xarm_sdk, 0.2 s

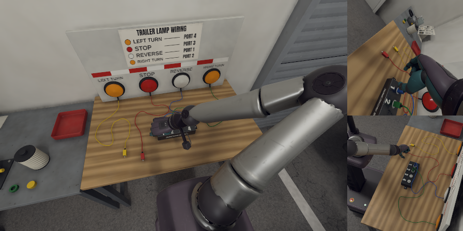R 397 124 138, 37 3 -93, 4 100 5, 24, tips 15 19 124, 15 74 125, 6 43 74, -10 40 66, -21 39 59. Base. Camera 15 137 759, 60 -13 -79, -21 -98 0
arm.set_servo_cartesian([397.3, 124.2, 138.3, 177.0, 21.4, 176.6])
arm.set_gripper_position(216)
arm.move_thumb(14.9, 19.5, 124.0)
arm.move_index(15.3, 74.5, 125.4)
arm.move_middle(6.4, 43.2, 73.8)
arm.move_ring(-9.8, 40.0, 66.3)
arm.move_little(-21.1, 39.2, 59.4)
base.move(0.0, 0.0, 0.0)

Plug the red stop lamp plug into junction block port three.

arm.set_servo_cartesian([389.4, 147.1, 139.9, 177.7, 9.6, 177.8])
arm.set_gripper_position(213)
arm.move_thumb(15.6, 19.2, 124.0)
arm.move_index(15.2, 73.8, 125.3)
arm.move_middle(6.3, 43.1, 73.9)
arm.move_ring(-9.8, 40.0, 66.4)
arm.move_little(-20.9, 39.8, 58.5)
base.move(0.0, 0.1, 0.0)
